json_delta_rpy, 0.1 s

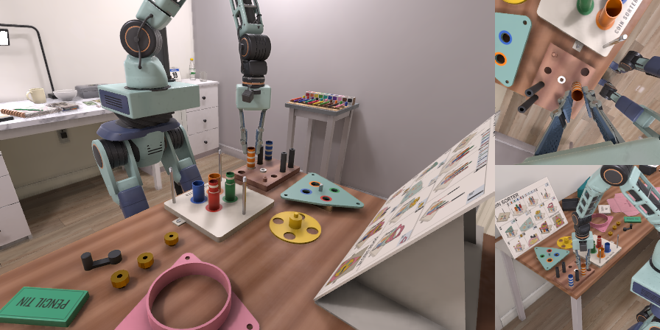R 396 111 869, -1 0 -100, -71 -71 1, 25. Base. Camera 895 -495 1153, -59 70 -40, 76 65 2

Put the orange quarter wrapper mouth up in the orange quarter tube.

{"arm": {"position": {"x": 1.0, "y": -2.9, "z": 18.1}, "grip": 0.17}}
